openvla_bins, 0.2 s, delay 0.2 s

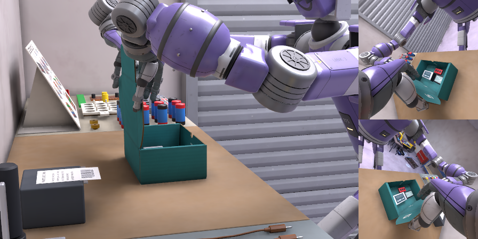R -135 -93 1337, -10 99 -4, 70 4 -71, 70, tips 14 5 124, 21 89 125, 4 89 125, -13 90 122. L -73 -42 1096, -20 91 36, -28 30 -91, 70, tips 15 -5 124, 21 -89 125, 4 -89 125, -13 -90 122. Base. Camera 1197, -1 -98 -21

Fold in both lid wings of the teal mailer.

136 126 125 118 168 133 185 128 128 128 128 128 128 128 128 128 128 128 128 134 124 134 139 88 122 185 128 128 128 128 128 128 128 128 128 128 128 128 128 128 128
